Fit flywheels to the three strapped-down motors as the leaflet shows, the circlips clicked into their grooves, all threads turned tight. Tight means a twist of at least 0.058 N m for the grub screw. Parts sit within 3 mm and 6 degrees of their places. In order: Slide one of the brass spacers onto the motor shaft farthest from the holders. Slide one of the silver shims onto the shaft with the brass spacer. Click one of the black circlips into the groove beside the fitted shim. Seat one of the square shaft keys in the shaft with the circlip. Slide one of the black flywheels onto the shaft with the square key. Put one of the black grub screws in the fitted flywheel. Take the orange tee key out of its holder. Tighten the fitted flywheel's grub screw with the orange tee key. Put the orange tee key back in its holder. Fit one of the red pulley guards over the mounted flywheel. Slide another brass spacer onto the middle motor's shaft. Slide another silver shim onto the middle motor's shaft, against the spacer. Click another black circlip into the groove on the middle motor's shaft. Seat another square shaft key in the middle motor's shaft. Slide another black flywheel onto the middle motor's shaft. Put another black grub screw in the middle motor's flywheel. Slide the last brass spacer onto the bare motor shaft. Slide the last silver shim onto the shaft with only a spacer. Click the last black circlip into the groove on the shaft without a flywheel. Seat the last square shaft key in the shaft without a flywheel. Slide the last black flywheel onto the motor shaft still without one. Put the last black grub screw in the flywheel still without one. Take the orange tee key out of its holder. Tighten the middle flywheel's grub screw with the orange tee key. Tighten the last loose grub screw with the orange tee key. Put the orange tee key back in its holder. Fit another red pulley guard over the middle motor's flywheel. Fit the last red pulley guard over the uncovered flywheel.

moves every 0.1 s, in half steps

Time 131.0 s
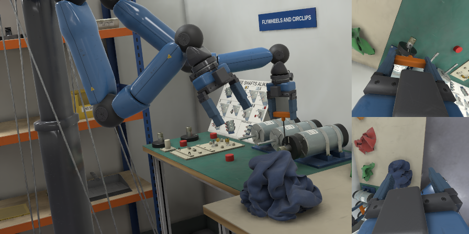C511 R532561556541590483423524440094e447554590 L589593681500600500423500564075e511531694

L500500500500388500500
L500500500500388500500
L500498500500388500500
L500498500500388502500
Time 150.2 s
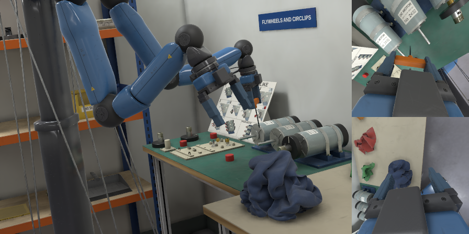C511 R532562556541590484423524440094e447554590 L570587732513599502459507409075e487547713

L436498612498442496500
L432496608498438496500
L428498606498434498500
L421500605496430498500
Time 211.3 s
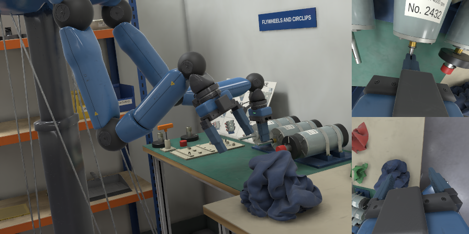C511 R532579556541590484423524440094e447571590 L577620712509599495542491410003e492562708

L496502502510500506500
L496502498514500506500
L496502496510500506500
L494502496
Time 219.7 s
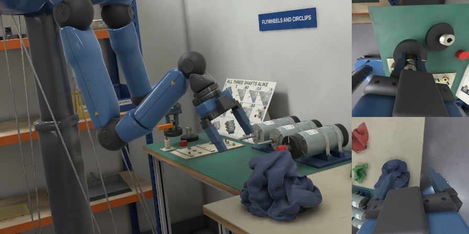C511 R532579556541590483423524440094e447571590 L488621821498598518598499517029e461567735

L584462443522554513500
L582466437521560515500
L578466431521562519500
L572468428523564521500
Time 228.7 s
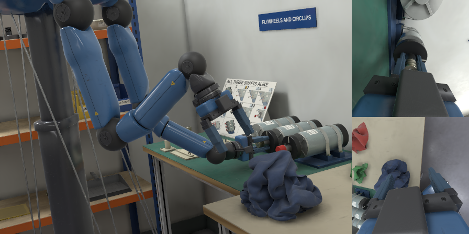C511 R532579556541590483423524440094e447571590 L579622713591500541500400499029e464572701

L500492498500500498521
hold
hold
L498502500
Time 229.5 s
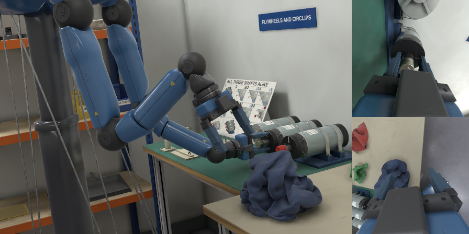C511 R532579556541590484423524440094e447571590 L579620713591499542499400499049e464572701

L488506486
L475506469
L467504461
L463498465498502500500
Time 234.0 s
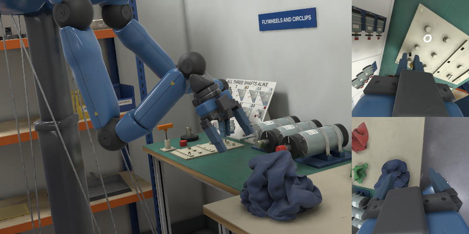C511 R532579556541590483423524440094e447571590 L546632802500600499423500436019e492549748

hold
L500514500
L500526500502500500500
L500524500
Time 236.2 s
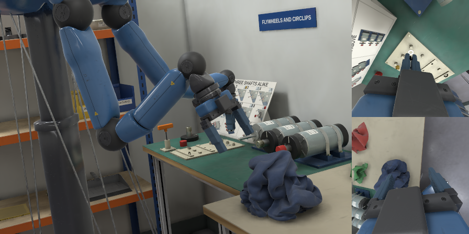C511 R532579556541590483423524440094e447571590 L553619781501600501446501416007e488558734

L536462387498452500500
L536464387498448500500
L536464387498446500500
L538466387498446500500
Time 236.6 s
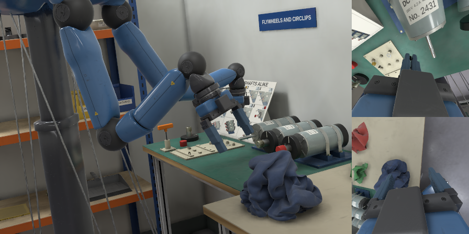C511 R532579556541590483423524440094e447571590 L561611756500600501483501402007e488562723

L538466385498448500500
L538466385498448500500
L536470387498452500500
L538474389498456500500
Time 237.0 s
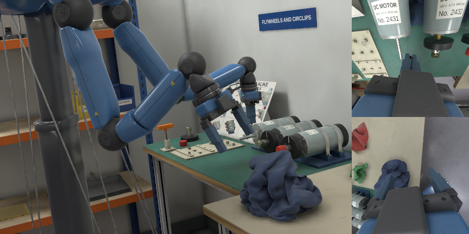C511 R532579556541590483423524440094e447571590 L569604731500600501521501402007e492562714

L536478393498462500500
L529492409498470500500
L522508431498478500500
L513520460498488500500
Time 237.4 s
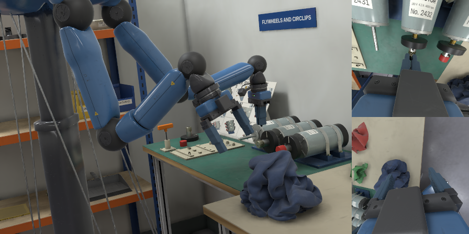C511 R532579556541590483423524440094e447571590 L575604713500600500541500409007e496560707

L505524484500494500500
L502520496500496498500
L500514500
L498510500
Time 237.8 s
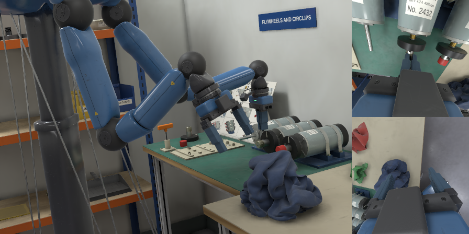C511 R532579556541590483423524440094e447571590 L575608712500600500543500410007e496560707

L500506500
hold
hold
hold
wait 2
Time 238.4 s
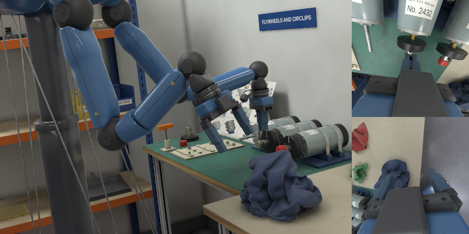C511 R532579556541590483423524440094e447571590 L575609712500600500543500410007e496560707

L498514500
L498528500
L500528500
L500522500
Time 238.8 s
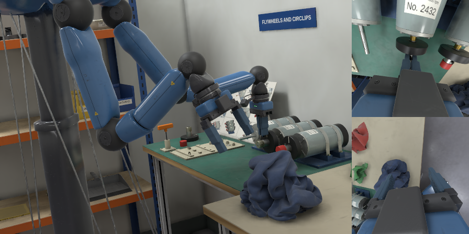C511 R532579556541590483423524440094e447571590 L575614712500600500543500410007e496560707

L500516500
L498512500
L500510500
L500508500
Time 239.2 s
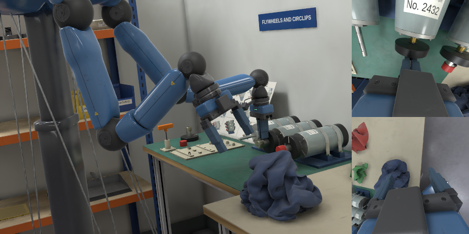C511 R532579556541590483423524440094e447571590 L575617712500600500543500410007e495560706

L500504500
hold
hold
L500502500
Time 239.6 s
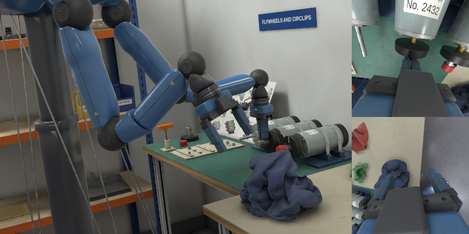C511 R532579556541590483423524440094e447571590 L575617712500600500543500410007e495560707

L500500500500500502510
L500500500500500502509
hold
hold
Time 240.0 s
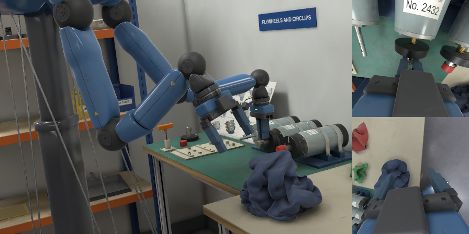C511 R532579556541590483423524440094e447571590 L575617712499600500543500410017e496560707

hold
hold
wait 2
L500480500
L500460500500500498500
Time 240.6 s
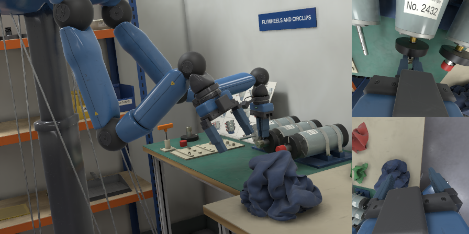C511 R532579556541590483423524440094e447571590 L575614712500600500543500410016e496560707

L500452506498494488500
L495454518495486480500
L482466549491470476500
L471482579487454474515
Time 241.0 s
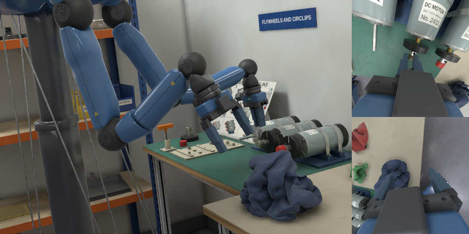C511 R532579556541590484423524440094e447571590 L573605719515599497557488418016e489564709

L463500599481438477500
L459510605473428479500
L459516603469426481500
L459516599469426483500
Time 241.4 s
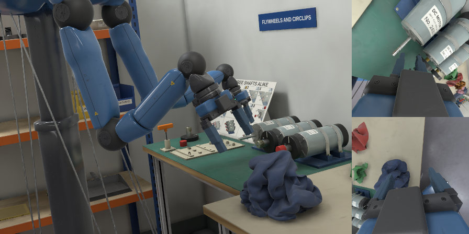C511 R532579556541590484423524440094e447571590 L564608742534593490586464464031e474569714

L463516595467426485500
L465516593465426485500
L465516591463426485500
L463518591461426483500
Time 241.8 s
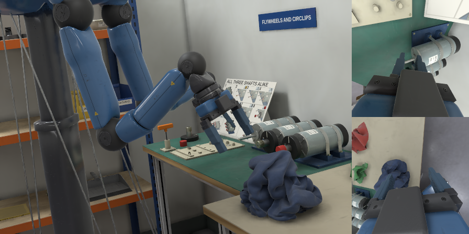C511 R532579556541590484423524440094e447571590 L556611763551585490584453527031e466570717

L463518593459426483500
L463518595459428485500
L463518597459430485500
L461522599457430483500
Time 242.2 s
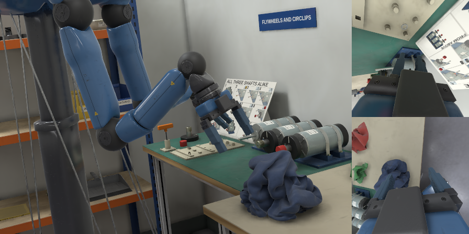C511 R532579556541590484423524440094e447571590 L548615785565576496548463580031e463570722

L459528601455434485500
L461532597458440489500
L467536579464452493500
L474538557470464497500
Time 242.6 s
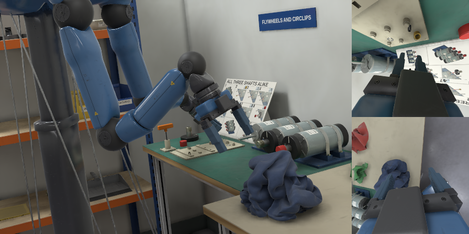C511 R532579556541590484423524440094e447571590 L540623804571570502507490599031e463568731

L485536531478478501500
L494530510484490503500
L498522502492496502500
L500514502
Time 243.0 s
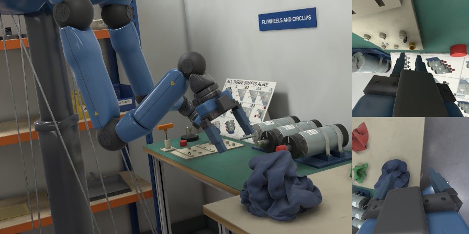C511 R532579556541590483423524440094e447571590 L538629807571571500499500600031e464565737

L500510498
L500504500
hold
L500500500
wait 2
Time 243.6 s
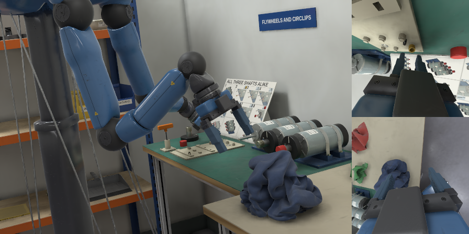C511 R532579556541590483423524440094e447571590 L539630807571571500500500600031e465565738

hold
L500516500
L500532500
L500528500
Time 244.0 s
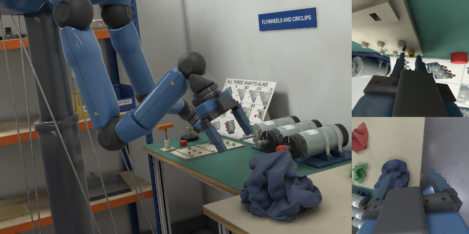C511 R532579556541590483423524440094e447571590 L539635807571571500500500600031e465564739

L498518500
L498510500
hold
hold
L500498500500500500469
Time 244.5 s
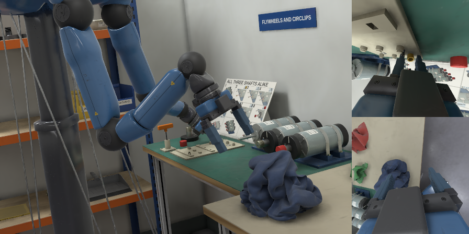C511 R532579556541590483423524440094e447571590 L538637807571571500500500600031e466564740

hold
hold
hold
hold
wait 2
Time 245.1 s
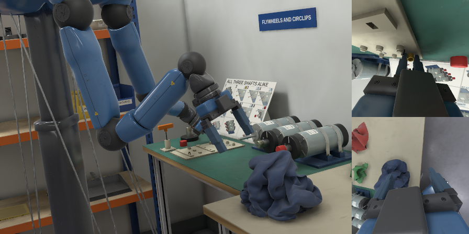C511 R532579556541590483423524440094e447571590 L538637807571571500500500600017e466564740

hold
hold
hold
L500484500
L500466498504502500500
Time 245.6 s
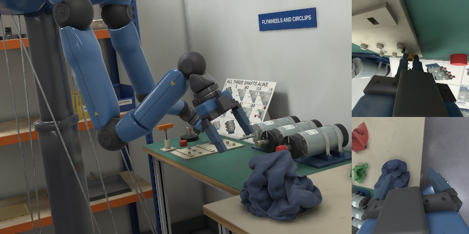C511 R532579556541590483423524440094e447571590 L539634807571571501500500600016e466564739

L508454488522512501500
L517452475542524505500
L522464453554536512500
L526480433561546518500
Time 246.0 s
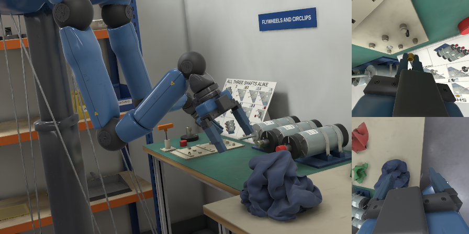C511 R532579556541590483423524440094e447571590 L542625799567574510523467592016e463569728

L524492425561552522500
L516496427559552526500
L510498432559552526500
L506500432559554528500
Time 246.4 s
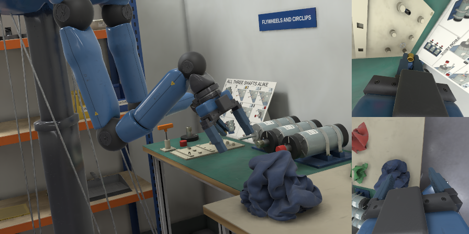C511 R532579556541590483423524440094e447571590 L545625783557579521563442552016e458572714

L504500432557554528500
L502500436555554528500
L498500436553556530500
L498500436553556530500
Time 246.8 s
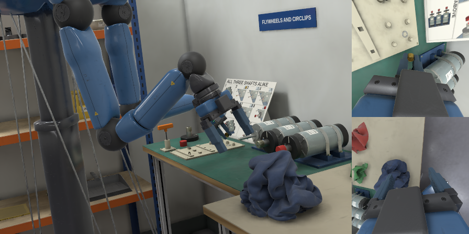C511 R532579556541590483423524440094e447571590 L545625768550580533586449494016e451573705

L498500434553558530500
L496500434551558530500
L494498432551558528500
L494498430551558526500
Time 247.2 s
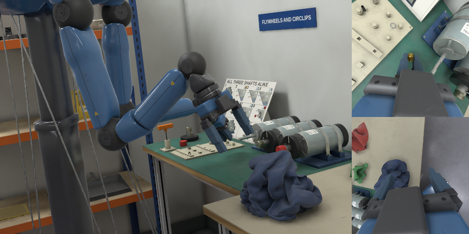C511 R532579556541590483423524440094e447571590 L544624753549576543578483440016e442573701

L494498428549558526500
L498498428545556525500
L502500436537548519500
L508500450528538513500
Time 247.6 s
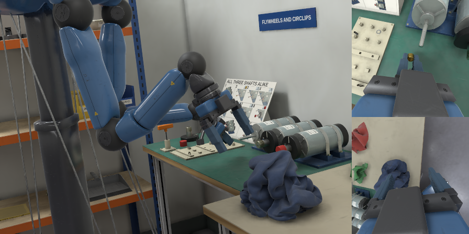C511 R532579556541590483423524440094e447571590 L544624738555570546549518415016e434572701

L517498473518524507500
L524500495510510504500
L520500505504504502500
L512500506
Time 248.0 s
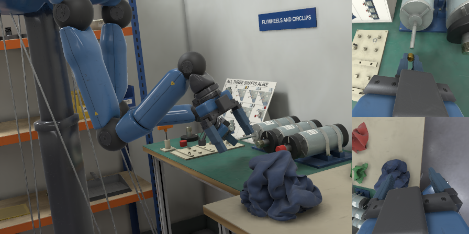C511 R532579556541590483423524440094e447571590 L549624737556568546541526412016e436572702

L506500504
L504498502
hold
hold
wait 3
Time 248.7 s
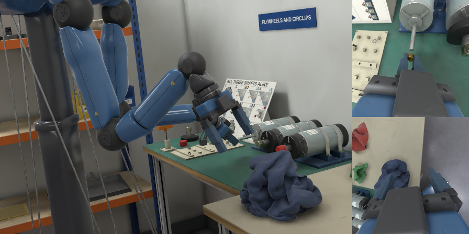C511 R532579556541590483423524440094e447571590 L549624737556568546541526412016e437572702

L506500504
L514500506
L514500506
L510502506
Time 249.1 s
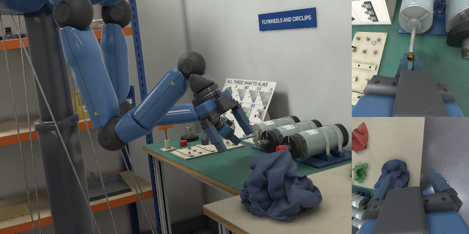C511 R532579556541590483423524440094e447571590 L551624738556568546541526412016e440573702

L508500504
hold
hold
hold
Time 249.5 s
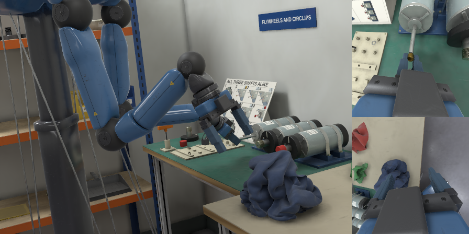C511 R532579556541590484423524440094e447571590 L551624738556569546541526412016e440573702

L500500500
L494500498
L490500494
L488498494
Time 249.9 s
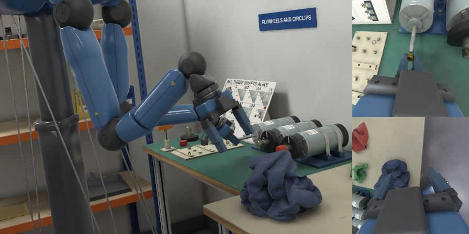C511 R532579556541590483423524440094e447571590 L551624738556568546541526412016e439573702

L490498496
hold
hold
hold
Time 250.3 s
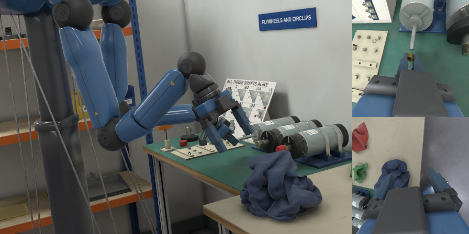C511 R532579556541590483423524440094e447571590 L549624737556568546541526412016e437572702

hold
L500500500
hold
hold
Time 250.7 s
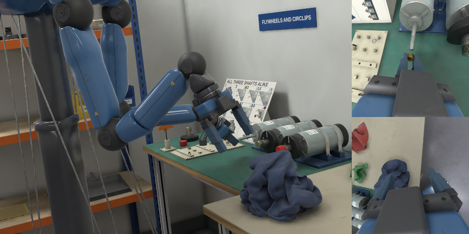C511 R532579556541590483423524440094e447571590 L549624737556568546541526412016e437572702

L506500502
L510500506
L510500506
L510500504
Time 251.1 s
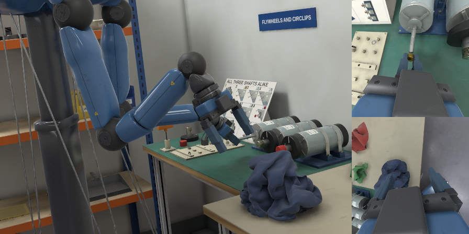C511 R532579556541590483423524440094e447571590 L551624738556568546541526412016e439573702

L508500504
L508498504502500500500
hold
hold
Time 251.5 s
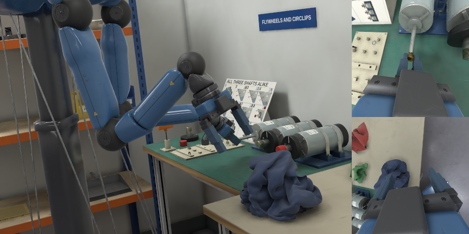C511 R532579556541590484423524440094e447571590 L551624738556569547541526413016e440573702

hold
L502498500
L494498496
L490500494
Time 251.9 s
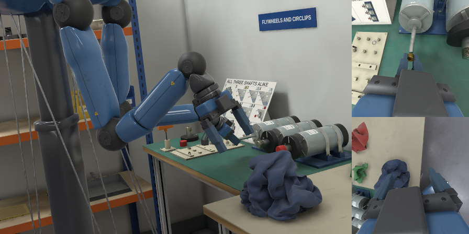C511 R532579556541590483423524440094e447571590 L551624738556568547541526413016e439573702

L488500494
L490500496
hold
L500498500
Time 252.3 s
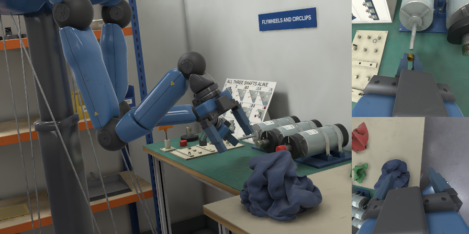C511 R532579556541590483423524440094e447571590 L549624737556568547541526413016e437572702

hold
hold
L500500500
hold
hold
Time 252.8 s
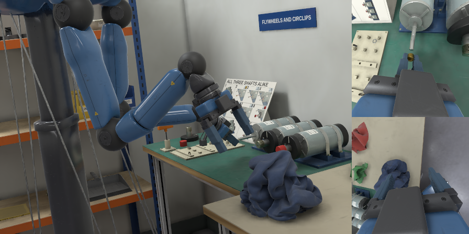C511 R532579556541590483423524440094e447571590 L549624737556568547541526413016e437572702

L500500500506502496500
L502500502512506490500
L504498504520508485500
L502498504523510481500
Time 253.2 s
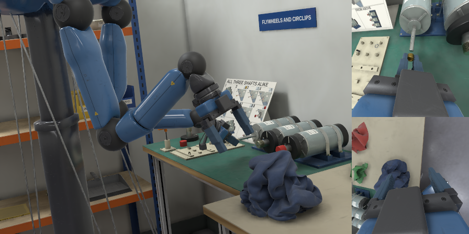C511 R532579556541590483423524440094e447571590 L550624738564557551540533414016e435572702

L502496502525512479500
L502496502525512481500
L504498502525512481500
L502498502525512481500
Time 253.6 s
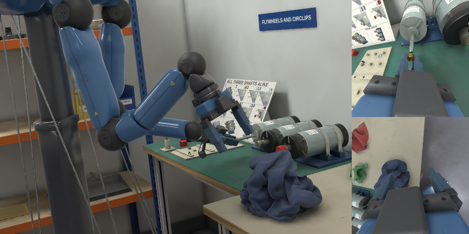C511 R532579556541590483423524440094e447571590 L551624738576537554537543418016e432572703

L502498500521510483500
L502498500518508485500
L502496500512506490500
L500498500508504494500
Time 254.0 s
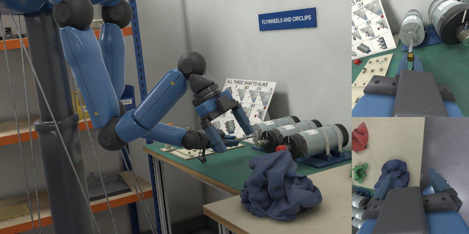C511 R532579556541590483423524440094e447571590 L551623738582523553537549421016e433572702

hold
hold
hold
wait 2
L500498500506500504500
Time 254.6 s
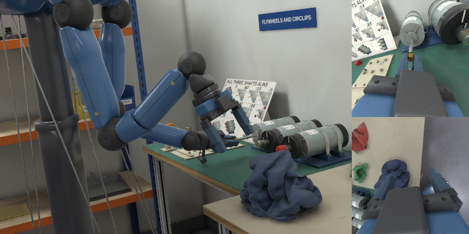C511 R532579556541590483423524440094e447571590 L551623738582522553537550422016e433572702

L500498500514500508500
L500498502522500509500
L500498502526500511500
L500498500528500513500
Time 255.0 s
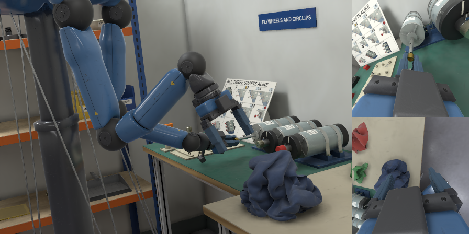C511 R532579556541590483423524440094e447571590 L551623739581519556533564430016e434572703

L500498500528500513500
L500498502528500513500
L498498502529500515500
L498498500528500513500
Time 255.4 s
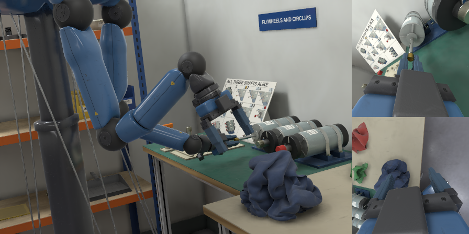C511 R532579556541590483423524440094e447571590 L551623739579515560525581447016e436572703

L500498500526500513500
L500498500524500511500
L500498500520500509500
L500498500512500506500
